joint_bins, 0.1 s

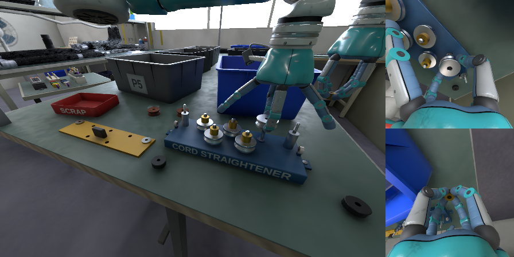R joints 88 34 -76 61 92 -86 -160, 586 -151 100, 0 1 -100, -91 -42 0, 10, tips 0 -12 122, 11 0 122, 0 12 123, -13 0 122. L joints 83 18 -69 83 -99 91 79, 445 -14 72, -1 -1 -100, 100 -1 -1, 33, tips 0 24 122, 94 0 110, 0 -22 123, -94 0 110. Torso joints 360. Base. Head 22 32. Camera 161 33 211, 78 31 -54, 37 -93 0

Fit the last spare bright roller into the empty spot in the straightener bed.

128 128 128 128 128 128 128 0 128 128 128 128 128 128 128 128 128 128 128 128 127 128 127 128 127 127 128 36 128 128 128 128 128 128 128 128 128 128 128 128 128 128 128 128 128 128
